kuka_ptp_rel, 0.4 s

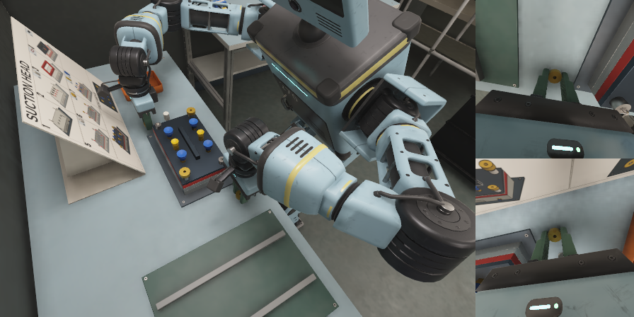R joints 129 36 -91 94 -86 91 -122, 556 -178 15, 0 0 -100, 0 -100 0, 23. L joints 143 44 -107 123 100 -81 76, 427 177 14, 0 1 -100, 0 -100 -1, 24. Torso joints 306. Base. Camera 627 440 589, -34 -50 -79, -86 50 6

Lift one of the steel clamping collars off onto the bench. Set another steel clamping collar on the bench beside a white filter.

R: GRIP(36.4)
L: PTP_REL {A1 -0.08, A2 0.06, A3 0.01, A4 0.05, A5 -0.09, A6 0.08, A7 0.01}
L: GRIP(36.3)
